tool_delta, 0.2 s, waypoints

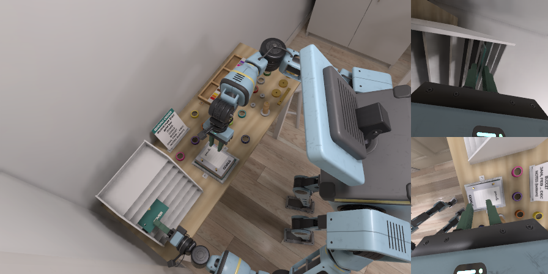R -45 1011 462, -15 97 -21, -81 0 58, 30. L -282 1090 172, -81 -1 59, 0 -100 -2, 14. Base. Camera 1224, -8 89 45, 100 9 0

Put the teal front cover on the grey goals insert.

R500499500 L500500507501500500495 B500500500
